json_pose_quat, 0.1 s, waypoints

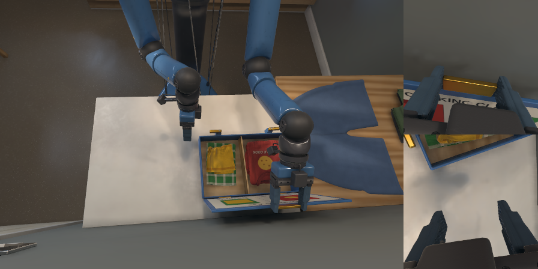R 494 -32 221, 35 0 -94, 93 -9 35, 70. L 776 232 371, 85 1 -53, 1 -100 0, 70. Base. Camera 751 -47 947, -31 9 -95, 6 100 7
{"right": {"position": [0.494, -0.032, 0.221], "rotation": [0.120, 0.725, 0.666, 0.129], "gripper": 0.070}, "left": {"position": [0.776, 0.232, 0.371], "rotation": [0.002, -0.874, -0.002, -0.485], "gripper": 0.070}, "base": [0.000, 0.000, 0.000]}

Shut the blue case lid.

{"right": {"position": [0.493, -0.032, 0.221], "rotation": [0.116, 0.726, 0.666, 0.127]}, "left": {"position": [0.766, 0.232, 0.373], "rotation": [0.001, -0.876, -0.002, -0.483], "gripper": 0.064}, "base": [0.000, -0.001, 0.000]}
